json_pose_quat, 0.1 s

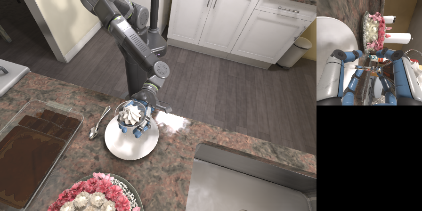R 652 -302 991, 64 -75 -18, -46 -55 69, 52, tips 0 -34 147, 33 0 146, 0 34 146, -34 0 147. Camera 884 -366 1493, -46 32 -83, 48 88 8
{"arm": {"position": [0.652, -0.302, 0.991], "rotation": [0.472, 0.766, -0.033, 0.435], "gripper": 0.052, "thumb": [0.000, -0.034, 0.147], "index": [0.033, 0.000, 0.146], "middle": [0.000, 0.034, 0.146], "ring": [-0.034, 0.000, 0.147]}}

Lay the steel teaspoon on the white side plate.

{"arm": {"position": [0.628, -0.272, 0.994]}}
